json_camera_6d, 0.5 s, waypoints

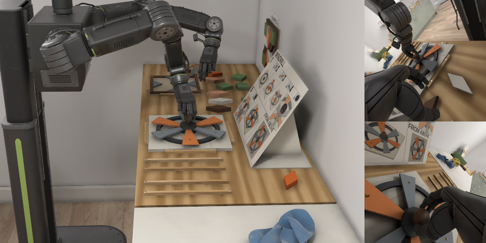R 21 -18 1812, -2 91 41, 39 38 -84, 29, tips 12 19 104, 21 61 105, 4 61 105, -8 33 52, -18 33 47. L 89 -178 2033, -1 92 39, 28 -37 89, 49, tips 13 -9 104, 20 -70 105, 6 -70 105, -9 -34 55, -18 -33 50. Base. Camera 787, 1 -91 -41
{"right": {"position": [0.021, -0.018, 1.812], "rotation": [0.922, -0.144, 0.360, 0.387, 0.380, -0.840], "gripper": 0.029, "thumb": [0.012, 0.019, 0.104], "index": [0.021, 0.061, 0.105], "middle": [0.004, 0.061, 0.105], "ring": [-0.008, 0.033, 0.052], "little": [-0.018, 0.033, 0.047]}, "left": {"position": [0.089, -0.178, 2.033], "rotation": [-0.961, -0.116, 0.252, 0.277, -0.373, 0.885], "gripper": 0.049, "thumb": [0.013, -0.009, 0.104], "index": [0.020, -0.070, 0.105], "middle": [0.006, -0.070, 0.105], "ring": [-0.009, -0.034, 0.055], "little": [-0.018, -0.033, 0.050]}, "base": [0.000, 0.000, 0.000]}

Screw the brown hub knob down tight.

{"right": {"position": [0.021, -0.018, 1.811], "rotation": [-0.051, -0.409, 0.911, 0.999, -0.006, 0.053], "gripper": 0.035, "thumb": [0.013, 0.015, 0.104], "index": [0.020, 0.064, 0.105], "middle": [0.005, 0.063, 0.105], "ring": [-0.008, 0.033, 0.054], "little": [-0.018, 0.033, 0.048]}, "left": {"position": [0.089, -0.178, 2.033], "rotation": [-0.961, -0.117, 0.251, 0.277, -0.374, 0.885], "gripper": 0.049, "thumb": [0.013, -0.009, 0.104], "index": [0.020, -0.071, 0.105], "middle": [0.006, -0.070, 0.105], "ring": [-0.009, -0.034, 0.055], "little": [-0.018, -0.033, 0.050]}, "base": [0.000, 0.000, 0.000]}
